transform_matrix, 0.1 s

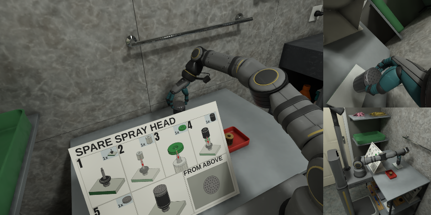R 624 34 129, 0 0 -100, 17 99 0, 49, tips 13 10 105, 18 72 106, 4 73 105. Base. Camera 4 336 575, 79 -28 -55, -40 -91 -10
matrix: -0.986 0.168 -0.003 0.624 0.168 0.986 0.000 0.034 0.003 -0.001 -1.000 0.129; gripper: 0.049; thumb: 0.013 0.010 0.105; index: 0.018 0.072 0.106; middle: 0.004 0.073 0.105
base: 0.000 0.000 0.000

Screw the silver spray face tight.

matrix: -0.972 0.236 -0.003 0.624 0.236 0.972 0.000 0.033 0.003 -0.001 -1.000 0.130; gripper: 0.030; thumb: 0.016 0.049 0.092; index: 0.017 0.044 0.100; middle: 0.004 0.058 0.102
